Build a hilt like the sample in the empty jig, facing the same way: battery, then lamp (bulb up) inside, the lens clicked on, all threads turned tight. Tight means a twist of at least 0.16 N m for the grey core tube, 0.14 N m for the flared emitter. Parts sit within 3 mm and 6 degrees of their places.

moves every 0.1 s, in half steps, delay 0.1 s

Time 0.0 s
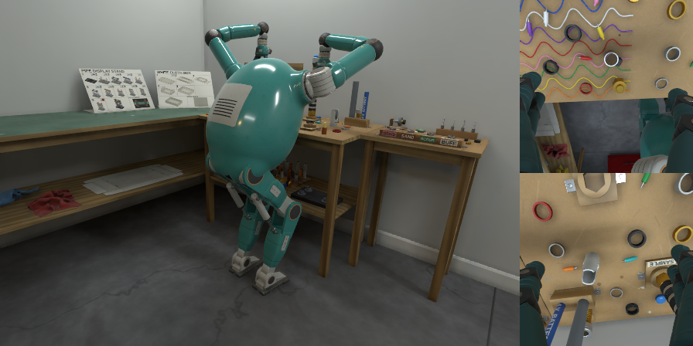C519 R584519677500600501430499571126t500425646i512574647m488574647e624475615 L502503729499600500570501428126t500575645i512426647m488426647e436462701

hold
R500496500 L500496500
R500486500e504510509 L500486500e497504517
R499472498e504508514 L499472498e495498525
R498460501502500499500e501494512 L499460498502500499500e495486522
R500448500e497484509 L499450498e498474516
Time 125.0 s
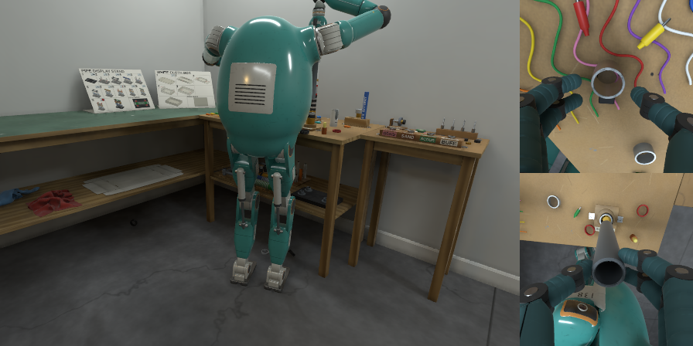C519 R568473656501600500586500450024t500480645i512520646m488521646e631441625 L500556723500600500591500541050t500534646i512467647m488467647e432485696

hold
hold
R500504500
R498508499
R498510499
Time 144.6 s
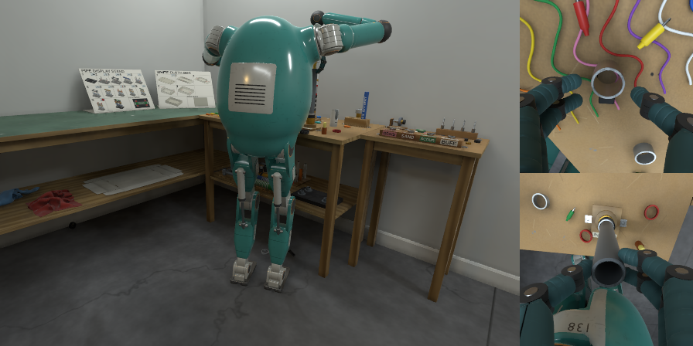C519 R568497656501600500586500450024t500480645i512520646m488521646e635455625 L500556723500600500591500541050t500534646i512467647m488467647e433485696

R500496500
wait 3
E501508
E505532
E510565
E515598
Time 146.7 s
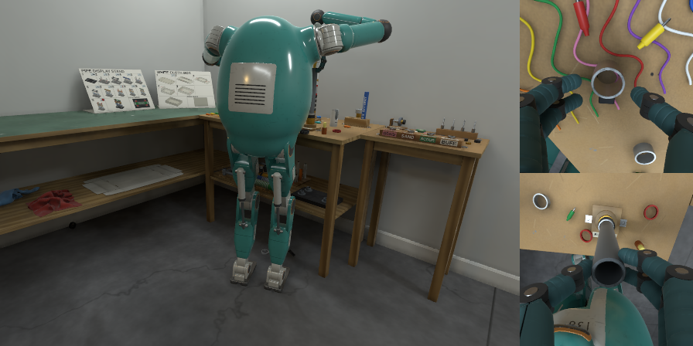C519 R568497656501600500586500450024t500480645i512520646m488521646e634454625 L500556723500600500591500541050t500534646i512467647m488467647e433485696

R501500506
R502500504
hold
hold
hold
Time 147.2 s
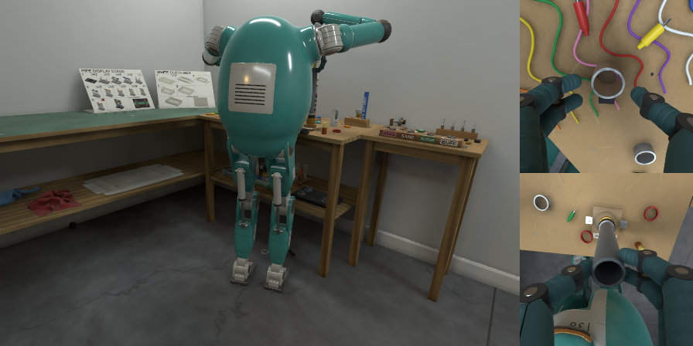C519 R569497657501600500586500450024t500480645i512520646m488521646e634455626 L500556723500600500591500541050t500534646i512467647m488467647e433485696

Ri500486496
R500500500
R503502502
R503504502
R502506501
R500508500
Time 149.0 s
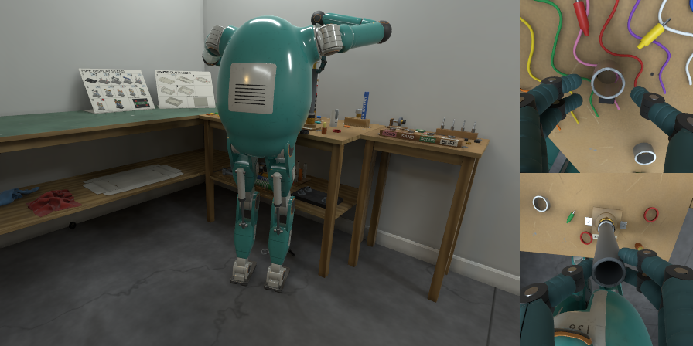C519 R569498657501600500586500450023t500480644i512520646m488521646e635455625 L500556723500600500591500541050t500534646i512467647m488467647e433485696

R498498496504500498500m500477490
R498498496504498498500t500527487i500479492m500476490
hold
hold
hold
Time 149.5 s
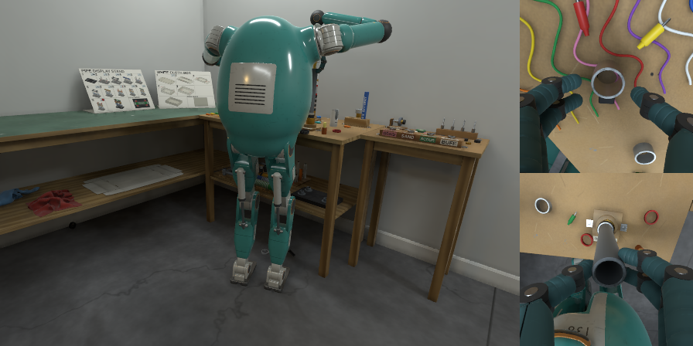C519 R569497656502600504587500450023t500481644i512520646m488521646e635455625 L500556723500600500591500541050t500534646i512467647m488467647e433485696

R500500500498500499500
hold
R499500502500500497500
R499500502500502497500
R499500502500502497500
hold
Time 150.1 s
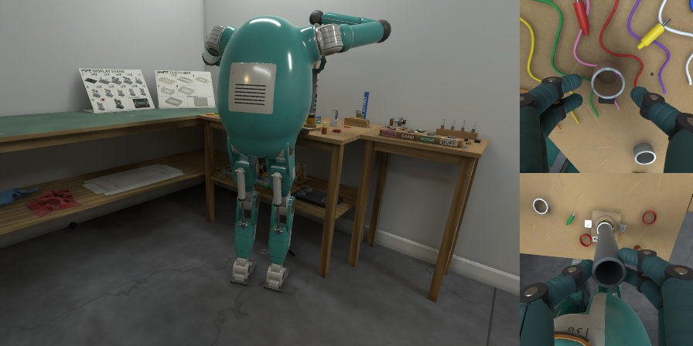C519 R569498657504600503586498450023t500481644i512520646m488521646e634454626 L500556723500600500591500541050t500534646i512467647m488467647e433485696

hold
hold
R501498498
hold
R501502498
R501504498
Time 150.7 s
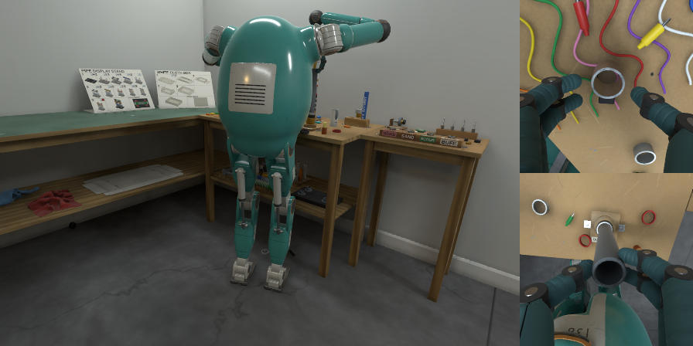C519 R569497656504600503586498449023t500481644i512520646m488521646e634454627 L500556723500600500591500541050t500534646i512467647m488467647e433485696

R501506498
R500508500
R500508500
R500506500
R500506500
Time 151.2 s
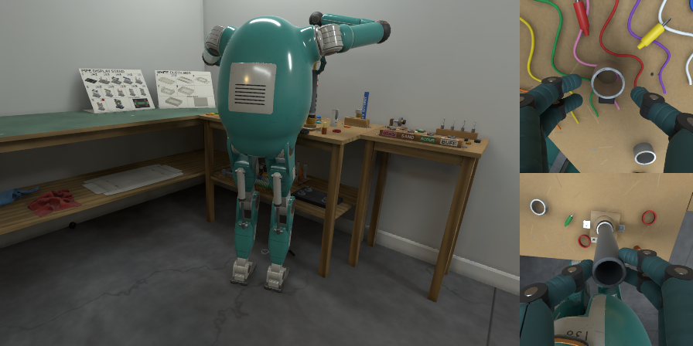C519 R569499656504600503586498449023t500481644i512520646m488521646e634455626 L500556723500600500591500541050t500534646i512467647m488467647e433485696

R500508500
R500508500
R500500500
hold
hold
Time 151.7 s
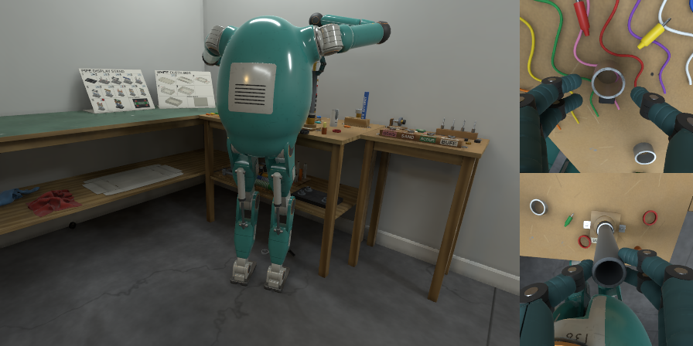C519 R569500656504600503586498449023t500481644i512520646m488521646e634456626 L500556723500600500591500541050t500534646i512467647m488467647e433485696

hold
hold
hold
R500500500499500502500t500524489i500480492m500478491
R500500500496500505500t500522490i500482493m500480492
R500500500495500506500t500520492i500484494m500482493
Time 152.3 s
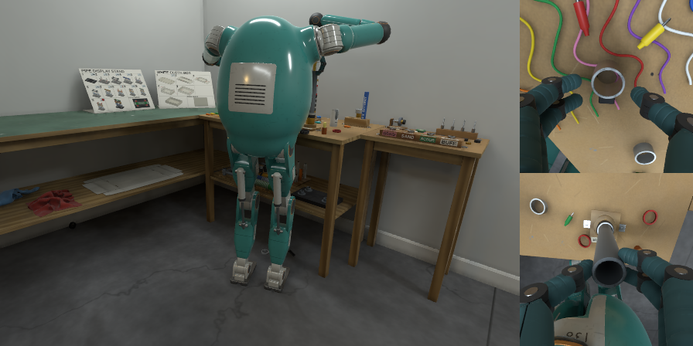C519 R569500656503600502586498450023t500480644i512520646m488521646e634456626 L500556723500600500591500541050t500534646i512467647m488467647e433485696

R500500500496500505500t500518493i500485495m500483494
Ri500486495m500484494
R500500500499500502500t500517493
Ri500487496m500485495
Rt500516494
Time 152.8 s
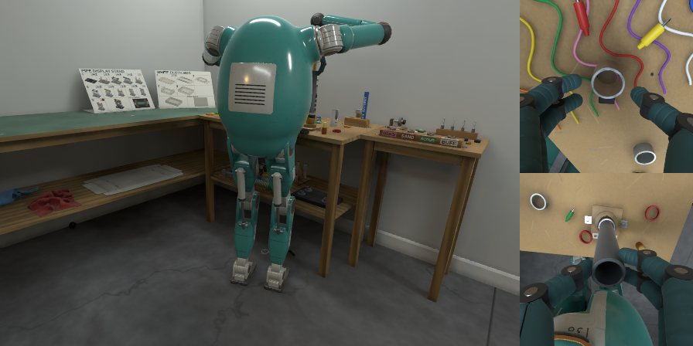C519 R569500656500600500586500450024t500480645i512520646m488521646e635457626 L500556723500600500591500541050t500534646i512467647m488467647e433485696

R500502500i500488496m500486495
R500504500500510500500
R500504500500524500500
R500504500500548500500
R502504501500570500500
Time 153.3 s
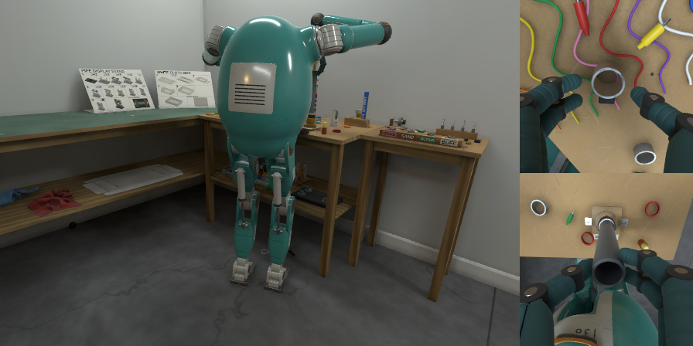C519 R569500656500600500580500440024t500480645i512520646m488521646e635457625 L500556723500600500591500541050t500534646i512467647m488467647e433485696

R502504501500588500500
R500504500501602498500e500482493
R500504500501606498500
R500504500500606500500
R500504500500608500500e500482493
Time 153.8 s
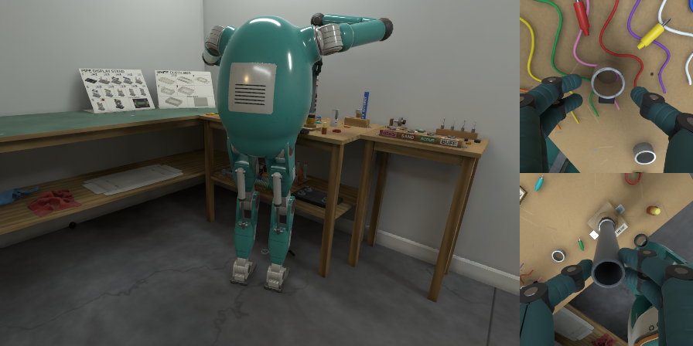C519 R569500656500600500507500400024t500480645i512520646m488521646e635453624 L500556723500600500591500541050t500534646i512467647m488467647e433485696

R500504500500608500500
R500504500500608500500
R501504498500608500500
R501504498500608500500e499482492
R501504498500606500500
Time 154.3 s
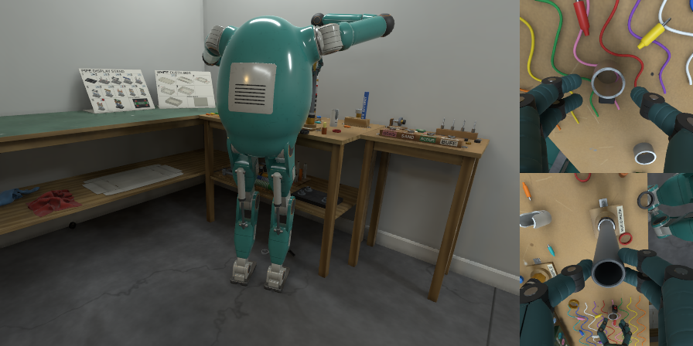C519 R569500656500600500422500438024t500480645i512520646m488521646e635449622 L500556723500600500591500541050t500534646i512467647m488467647e433485696

R500504500500606500500
R500504500498608499500
R500504500500608497500e496480495
R500504500501608498500
R500504500500606500500
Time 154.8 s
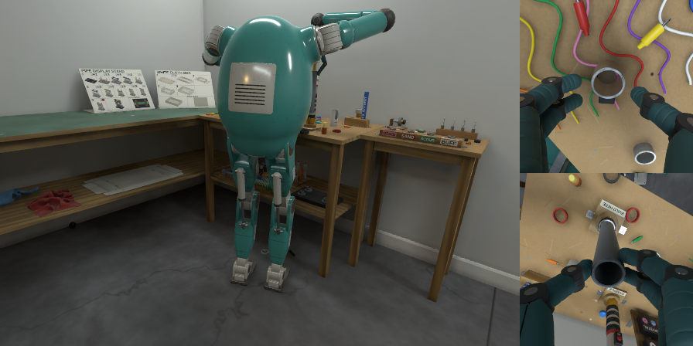C519 R569500656500600500404500529024t500480645i512520646m488521646e634444621 L500556723500600500591500541050t500534646i512467647m488467647e433485696

R500506500500606500500
R500504500500606500500e496482495
R500504500501608498500
R500504500500606497500
R500504500498606499500
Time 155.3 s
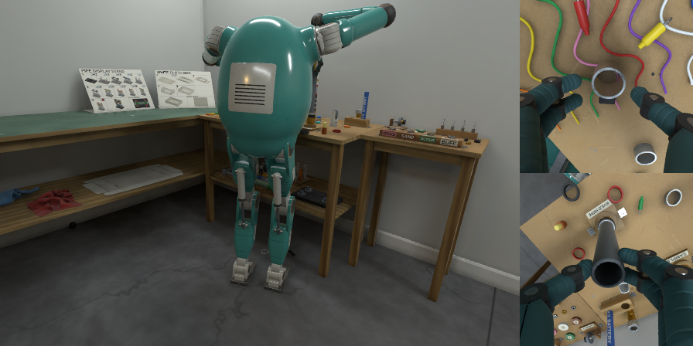C519 R569500656500600500470500595024t500480645i512519646m488521646e634440619 L500556723500600500591500541050t500534646i512467647m488467647e433485696

R500504500500606500500e495484494
R500504500500608500500
R500504500501606498500
R500504500500606500500
R500504500500606500500e494482495
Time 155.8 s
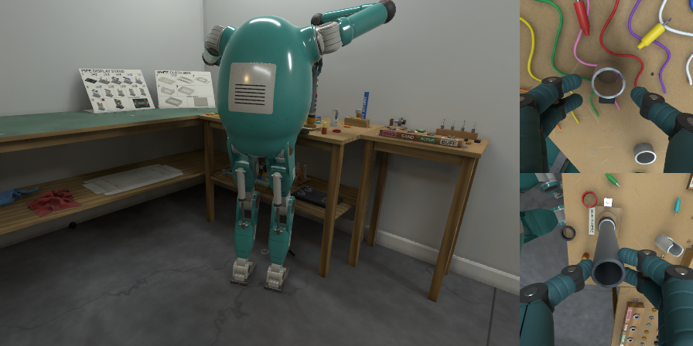C519 R569501656500600500562500579024t500480645i512519646m488521646e632436618 L500556723500600500591500541050t500534646i512467647m488467647e433485696

R500504500498606499500
R500504500500606497500
R500504503501604498500
R502504501500592500500
R502504501500576500500t500512496i500491497m500490497
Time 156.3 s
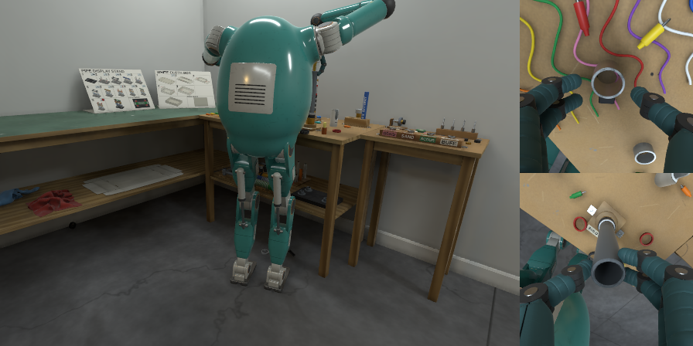C519 R568501656500600500600500496024t500480645i512519646m488521646e631432617 L500556723500600500591500541050t500534646i512467647m488467647e433485696

R500504500500546500500t500504499i500497499m500496499e495488496
R500504500500522500500t500499500i500501500m500501500
Rt500498500i500502500m500502500
R500504500500496500500t500497500i500503500m500503500
R500504500500466500500i500503500
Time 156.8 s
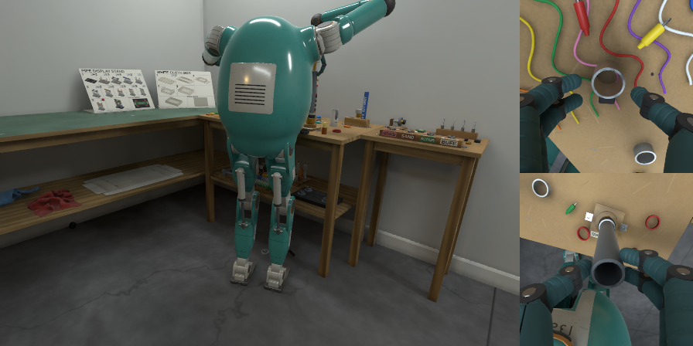C519 R569501656500600500594500467028t500477645i512521646m488523646e630430616 L500556723500600500591500541050t500534646i512467647m488467647e433485696

R500500500500434500500t500498500m500502500
R500500500499412502500i500502500m500501500
R500500500499400502500t500499500
R501500498500394500500t500499500i500501500e505514504
R501500498500392500500t500499500
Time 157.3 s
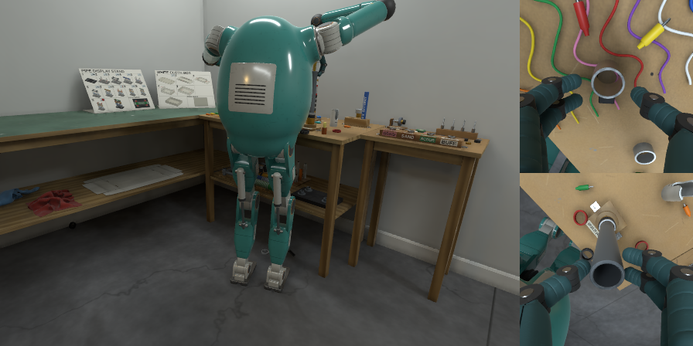C519 R569501656500600500594500535033t500475645i512524646m488525646e631433617 L500556723500600500591500541050t500534646i512467647m488467647e433485696

R500500500499390502500
R500502500499392502500i500501500e505514504
R500500500500394500500
R500500500500392500500
R500502500499392502500
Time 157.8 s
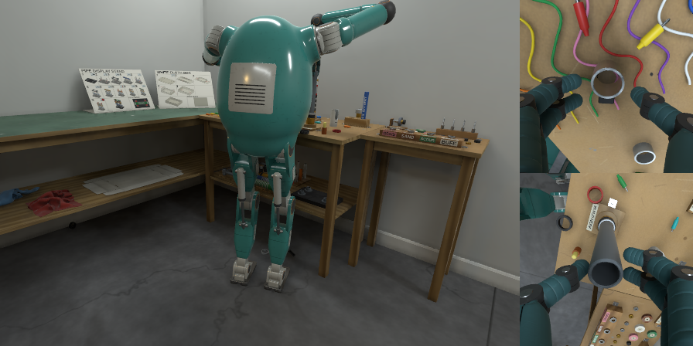C519 R569501656500600500522500598034t500474645i512525646m488525646e633437618 L500556723500600500591500541050t500534646i512467647m488467647e433485696

R502500501499392502500e506514502
R502500501499392502500
R500500500500392500500
R500502500500392500500
R502500501499392502500e505514504
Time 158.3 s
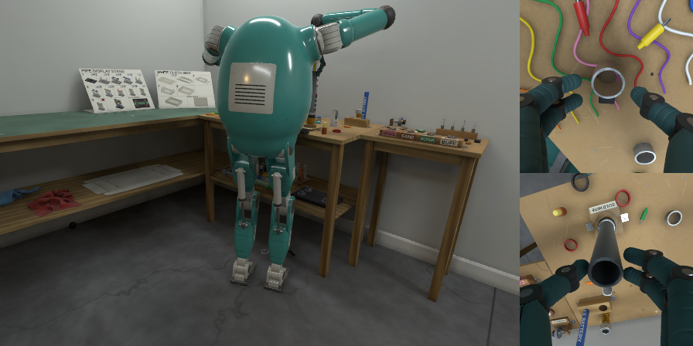C519 R569501656500600500430500571035t500474645i512526646m488525646e634442620 L500556723500600500591500541050t500534646i512467647m488467647e433485696

R502500501499392502500
R500500500499392502500
R500500500500392500500e505514504
R500500500502392501500
R499500502500392500500
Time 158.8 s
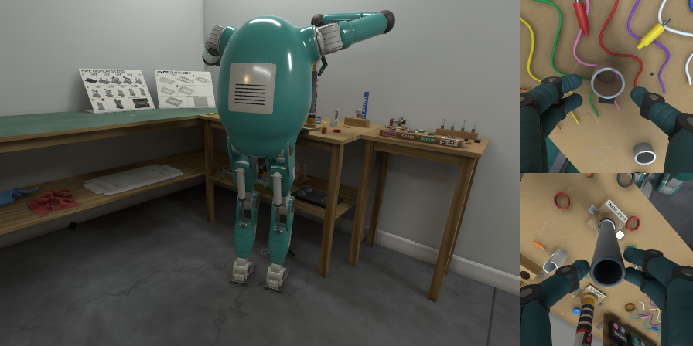C519 R569501656500600500402500480035t500474645i512526646m488525646e635446621 L500556723500600500591500541050t500534646i512467647m488467647e433485696

R499502502500392500500
R499502502499392502500e501514506
R500500500499392502500
R500498500500392500500
R500500500500394500500
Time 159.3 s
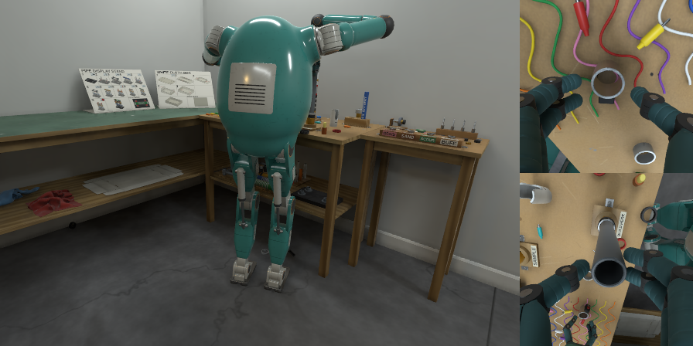C519 R569501657500600500463500407035t500474645i512526646m488525646e635450623 L500556723500600500591500541050t500534646i512467647m488467647e433485696

R500502500500392500500e500514507
R497502500499392502500
R498500499499392502500
R500498500500394500500
R500500500502406501500e499512504
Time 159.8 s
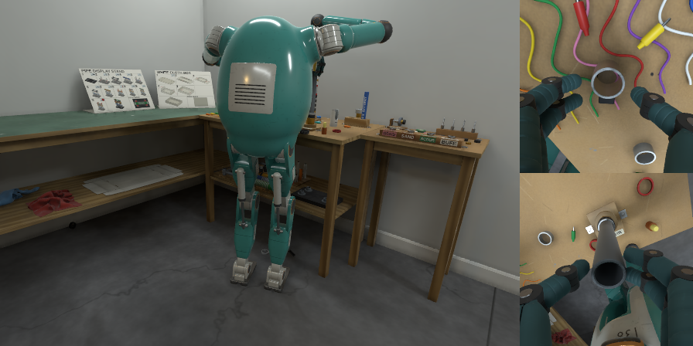C519 R569501656500600500557500418035t500474645i512526646m488525646e635455625 L500556723500600500591500541050t500534646i512467647m488467647e433485696

R498500499500424500500t500504500i500497500m500496500
R498500499500452500500i500496500
R500500500500478500500t500504500i500496500m500496500
R500500500499494502500t500504500i500496500m500499500
R500500500t500499500i500496500m500501500
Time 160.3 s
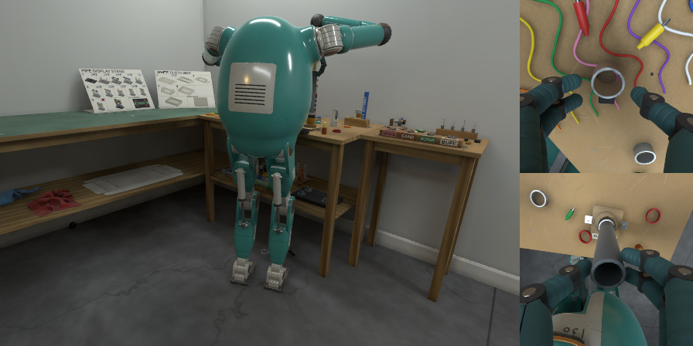C519 R569501656500600500589500454028t500477645i512522646m488522647e635458626 L500556723500600500591500541050t500534646i512467647m488467647e432485696

R500500500500500500500t500505498i500497499m500495499
Rt500511496i500493497m500490497
R500500500500506500500t500509497i500495498m500493498
R500500500500534500500
R502500501501564498500t500510497i500494498m500492498
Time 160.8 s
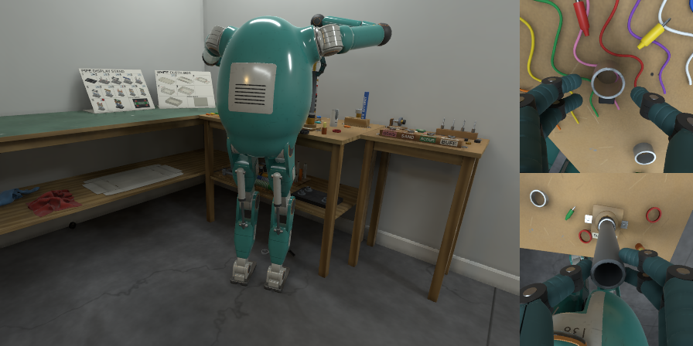C519 R569501656500600500587500450025t500479645i512520646m488521646e635458626 L500556723500600500591500541050t500534646i512467647m488467647e432485696

R502500501501588498500t500511496i500493498
R500500500500602500500m500491497e500478490
R500500500500608500500i500492498
R502500501500608500500t500511497
R502500501500608500500
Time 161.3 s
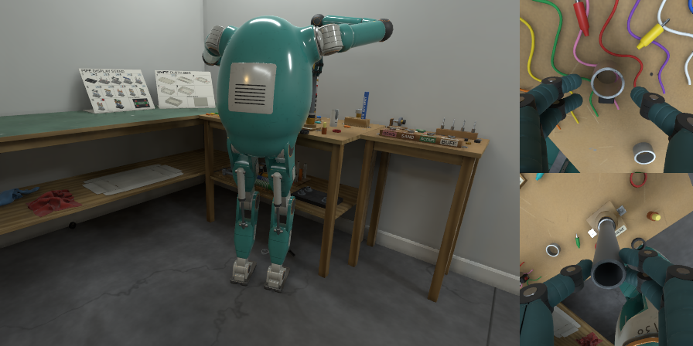C519 R569501656500600500519500402025t500479645i512520646m488521646e635454624 L500556723500600500591500541050t500534646i512467647m488467647e433485696

R500500500501608498500e499480494
R500500500500608497500
R500500500500608500500
R500500500500608500500
R501500498500608500500e496480492
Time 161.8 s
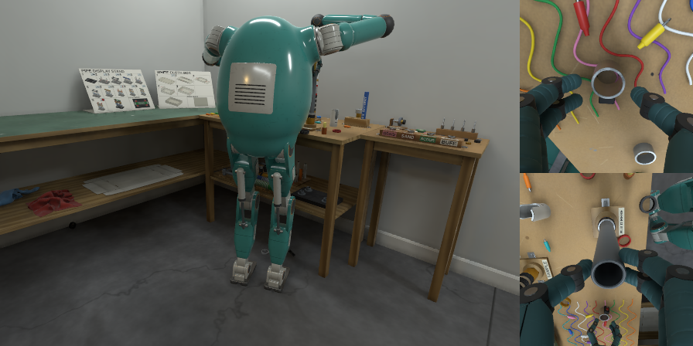C519 R569501657500600500428500430025t500479645i512520646m488521646e635450622 L500556723500600500591500541050t500534646i512467647m488467647e433485696

R501500498500608500500
R500500500501608498500
R500502500498608499500
R500500500500608500500e498482493
R500500500501608498500
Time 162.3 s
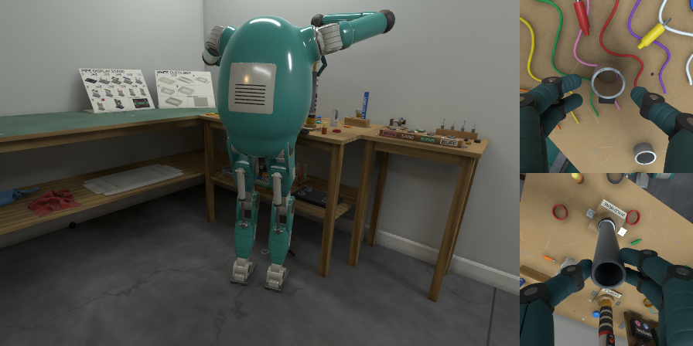C519 R569501656500600500402500522025t500479645i512520646m488521646e635445621 L500556723500600500591500541050t500534646i512467647m488467647e433485696

R498500499501608498500
R498500499500608500500e495480494
R500500500500608500500
R500500500500608500500
R500502500500608500500
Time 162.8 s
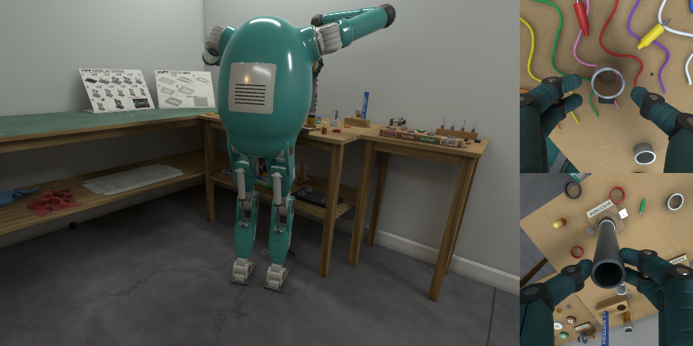C519 R569501656500600500465500594025t500479645i512520646m488521646e634440619 L500556723500600500591500541050t500534646i512467647m488467647e433485696

R500500500501608498500
R500500500501608498500e494480495
R500500500500608500500
R500500500500608500500
R499500502501608498500
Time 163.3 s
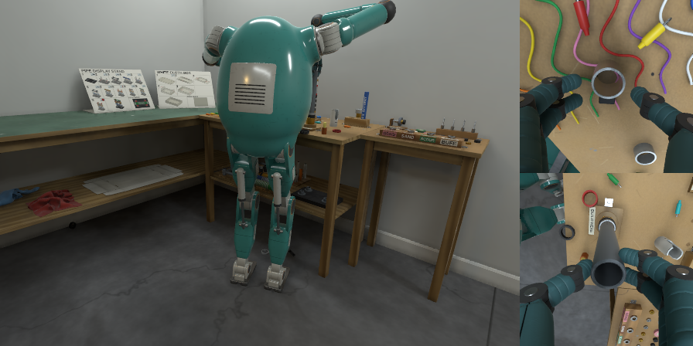C519 R569502656500600500559500581025t500479645i512520646m488521646e633436618 L500556723500600500591500541050t500534646i512467647m488467647e432485696

R499500502501608498500e492482497
R500500500500608500500
R500500500500606500500
R500500500500594500500
R499500502500576500500t500508497i500494498m500493498e492484497
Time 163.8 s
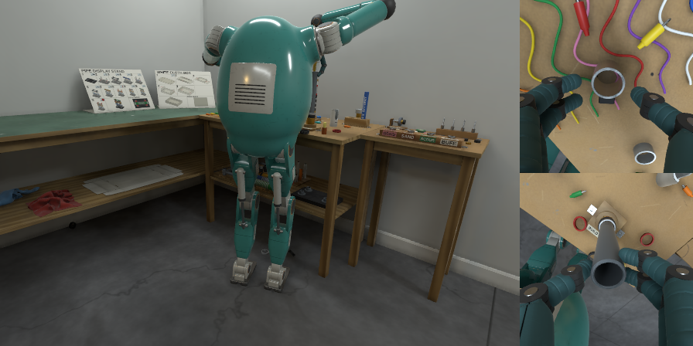C519 R569502656500600500600500496025t500479645i512520646m488521646e631433617 L500556723500600500591500541050t500534646i512467647m488467647e433485696

R502500501500548500500t500503499i500498499m500498499
R500500500501522498500t500499500i500501500m500501500
R500500500500508500500t500498500i500502500m500502500
R500500500500496500500t500497500i500503500m500503500
R500500500500466500500
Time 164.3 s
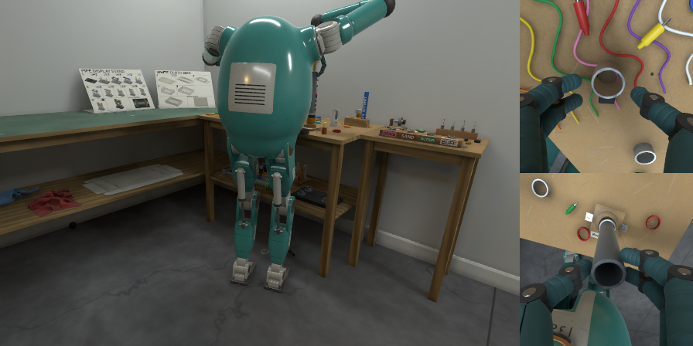C519 R569502656500600500594500466029t500477645i512522646m488523646e630430616 L500556723500600500591500541050t500534646i512467647m488467647e433485696

R500500500500434500500
R500502500500412500500t500498500i500501500
R500500500500398500500i500501500
R501500498499392502500e502512504
R501500498499392502500i500501500
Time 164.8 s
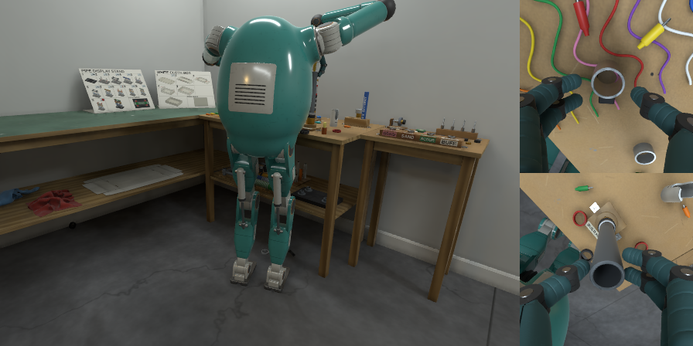C519 R569502656500600500593500536034t500474645i512524646m488525646e632434617 L500556723500600500591500541050t500534646i512467647m488467647e433485696

R501500498500394500500
R500502500500392500500
R500500500500392500500
R500500500499392502500e503510502
R501500498499392502500
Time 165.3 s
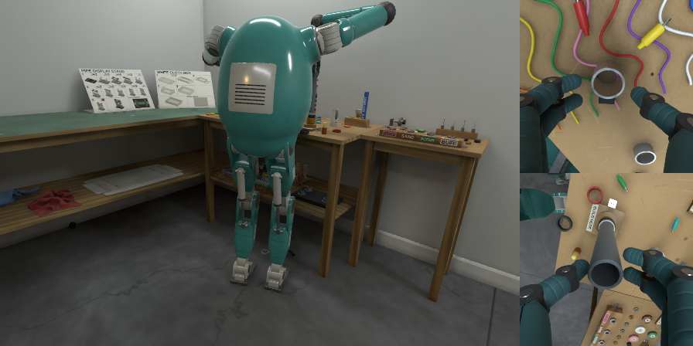C519 R569502656500600500521500598034t500474645i512525646m488525646e633438618 L500556723500600500591500541050t500534646i512467647m488467647e433485696

R500500500500392500500
R502500501500392500500
R502500501500392500500
R500500500499392502500e505514504
R500500500499392502500
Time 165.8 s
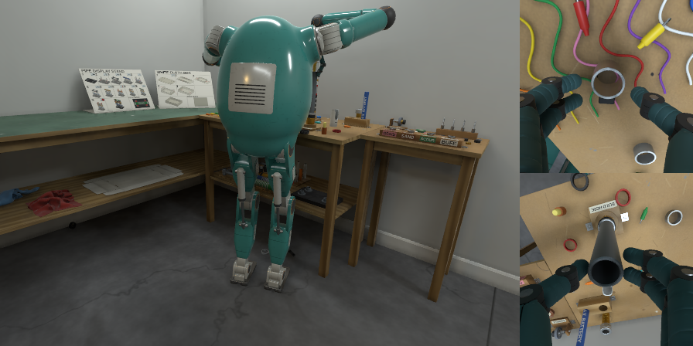C519 R569502656500600500430500571034t500474645i512525646m488525646e634442620 L500556723500600500591500541050t500534646i512467647m488467647e433485696

R500500500500392500500
R499500502500392500500
R500500503499392502500e502512504
R502500501499392502500
R500500500500392500500
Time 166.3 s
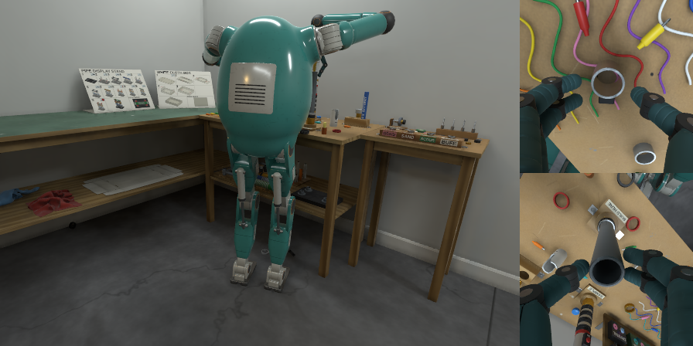C519 R569502656500600500402500481034t500474645i512525646m488525646e635446621 L500556723500600500591500541050t500534646i512467647m488467647e433485696

R499502502500392500500
R499500502499394502500e501514506
R500500500499392502500
R498500499502392501500
R498502499502390501500
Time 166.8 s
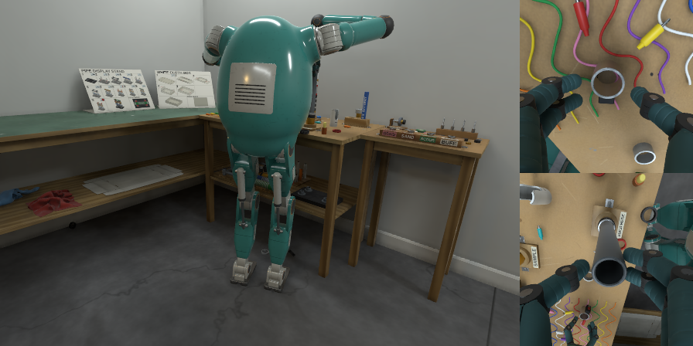C519 R569502657500600500463500407034t500474645i512525646m488525646e635450623 L500556723500600500591500541050t500534646i512467647m488467647e433485696

R499500502500392500500e500512507
R499500502500394500500
R498500499499394502500
R500500497499392502500
R500500500500406500500
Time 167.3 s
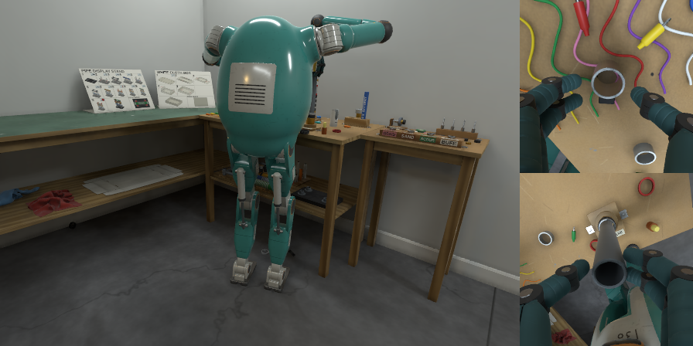C519 R569502656500600500557500418034t500474645i512525646m488525646e635455624 L500556723500600500591500541050t500534646i512467647m488467647e433485696

R500500500500424500500t500504500i500497500m500497500e499508504
R500500500500452500500t500505500i500496500m500496500
R500500500500478500500m500496500
Rt500504500i500496500m500499500
Rt500499500i500496500m500501500
